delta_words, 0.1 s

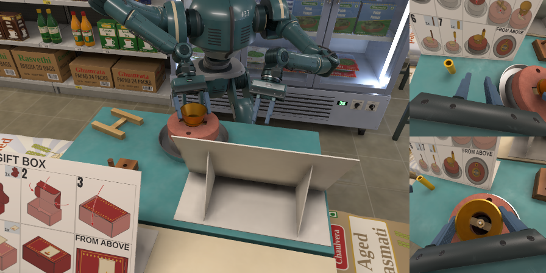R -34 591 878, 20 74 -65, -94 -3 -33, 91. L 181 578 826, -26 71 -65, -93 0 37, 30. Base. Camera 722, 0 62 79, 100 0 0

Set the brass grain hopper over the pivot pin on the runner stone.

R down 6 close 17 L right 0 B500500500
